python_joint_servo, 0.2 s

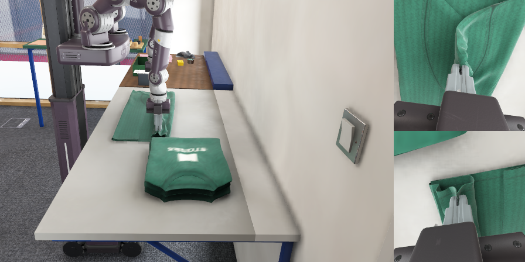R joints 25 49 37 102 0 -8 66, 313 -305 55, 0 0 -100, -100 0 0, 2. L joints 0 27 58 110 0 -15 90, 262 188 97, 1 0 -100, 100 0 1, 3. Torso joints 848. Base. Camera 390 -1601 632, 6 91 -41, 100 -5 5
right.servo_j([0.430, 0.851, 0.654, 1.776, -0.002, -0.139, 1.146])
right.gripper.move(0.002)
left.servo_j([-0.002, 0.475, 1.009, 1.913, 0.002, -0.264, 1.569])
left.gripper.move(0.003)
torso.move(0.848)
base.move(0.000, 0.000, 0.000)

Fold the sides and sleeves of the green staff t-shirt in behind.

right.servo_j([0.422, 0.821, 0.637, 1.789, -0.004, -0.104, 1.157])
right.gripper.move(0.000)
left.servo_j([-0.004, 0.433, 0.949, 1.927, 0.004, -0.174, 1.568])
left.gripper.move(0.004)
